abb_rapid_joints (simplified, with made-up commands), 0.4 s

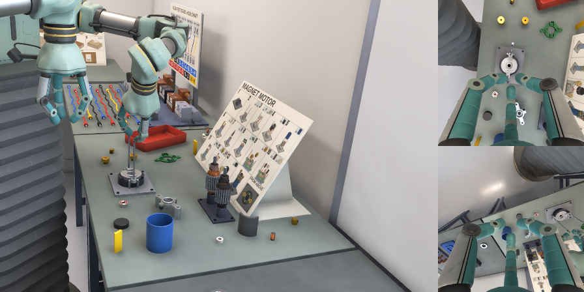R joints 96 29 -83 111 -123 121 132, 441 -98 1082, 0 0 -100, 0 100 0, 24, tips 0 -20 147, 17 10 147, -17 10 147. L joints 84 27 -91 99 -134 138 110, 420 162 970, -33 26 -91, 7 97 25, 18, tips 0 17 147, 14 -8 147, -14 -8 147. Torso joints 417. Base. Camera 1136 -722 1378, -44 83 -36, 87 49 8
T_ROB_R: MoveAbsJ [95.9,28.9,-82.6,111.0,-122.8,120.7,131.8], v10, fine, tool0;
T_ROB_R: g_MoveTo 24.0;
T_ROB_R: Set_thumb [0.0,-20.0,146.7];
T_ROB_R: Set_index [17.3,9.9,146.8];
T_ROB_R: Set_middle [-17.3,9.9,146.8];
T_ROB_L: MoveAbsJ [83.6,27.1,-90.6,98.7,-134.5,137.7,109.6], v10, fine, tool0;
T_ROB_L: g_MoveTo 17.7;
T_ROB_L: Set_thumb [0.0,17.4,146.6];
T_ROB_L: Set_index [14.2,-8.3,146.5];
T_ROB_L: Set_middle [-14.5,-8.3,146.9];
Set_torso [416.6];
Set_base [0.0,0.0,0.0];

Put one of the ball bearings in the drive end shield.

T_ROB_R: g_MoveTo 24.2;
T_ROB_R: Set_thumb [0.0,-20.3,146.8];
T_ROB_R: Set_index [17.2,10.4,147.0];
T_ROB_R: Set_middle [-17.2,10.4,147.0];
T_ROB_L: MoveAbsJ [87.4,43.5,-89.1,107.8,-134.9,135.9,108.8], v300, fine, tool0;
T_ROB_L: g_MoveTo 30.0;
T_ROB_L: Set_thumb [0.0,22.8,146.6];
T_ROB_L: Set_index [20.0,-11.6,146.5];
T_ROB_L: Set_middle [-20.3,-11.6,146.9];
